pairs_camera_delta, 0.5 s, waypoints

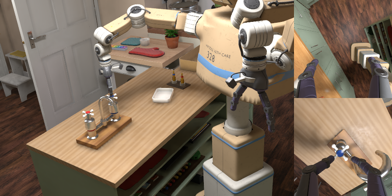R -193 -36 1897, 11 89 45, 22 42 -88, 44, tips 0 -30 146, 0 30 147. L 292 51 1009, 8 89 44, -49 -35 80, 126, tips 0 75 146, 0 -74 147. Base. Camera 1015, -10 -89 -45

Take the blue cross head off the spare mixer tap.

R: position x=-1 y=+0 z=+0 rotation rx=+0.0 ry=-0.2 rz=+0.4 grip=+1 thumb thumb_x=+0 thumb_y=+0 thumb_z=+0 index index_x=+0 index_y=+0 index_z=+1 | L: position x=+0 y=+0 z=+0 rotation rx=+0.1 ry=+0.0 rz=+0.1 | base forward=+0 left=+0 turn_left=+0.1
